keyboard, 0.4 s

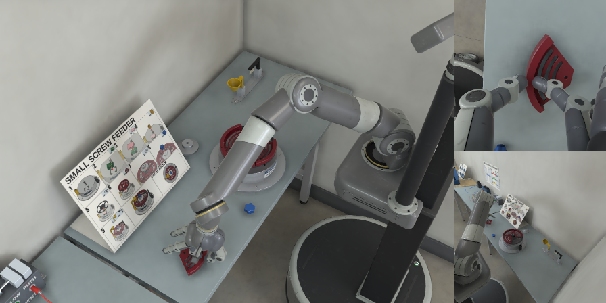R -73 1375 828, -9 99 7, -93 -11 36, 6, tips 0 -16 175, 30 110 169, 0 13 177, -30 112 167. Base. Camera 1415, 0 74 68, 100 0 0

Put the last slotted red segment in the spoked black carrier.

> d40 r43 w79 i13 q10 l4 x6 index 0 -1 0 ring 0 -3 2
